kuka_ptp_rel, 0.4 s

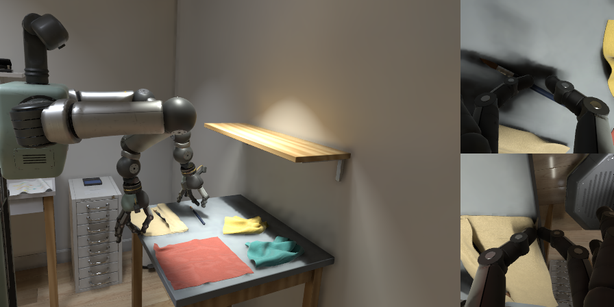R joints 99 21 -120 136 -69 -21 21, 351 -104 24, 17 0 -99, -99 0 -17, 0, tips 0 -10 146, 23 78 145, 0 7 148, -23 78 145. L joints 97 7 -114 86 -67 -12 -74, 613 17 48, 35 5 -93, 44 -89 12, 13, tips 0 19 143, 23 -100 131, 0 -12 143, -23 -101 131. Torso joints 700. Base. Camera 162 -1187 560, 42 88 -22, 91 -42 7

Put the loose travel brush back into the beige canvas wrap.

L: PTP_REL {A1 -1.31, A2 0.12, A3 2.98, A4 -2.68, A5 -2.45, A6 2.83, A7 8.41}
L: GRIP(28.3)
L: SET_index({index_x 0.0, index_y -0.2, index_z -0.1})
L: SET_middle({middle_x 0.0, middle_y -2.8, middle_z 0.6})
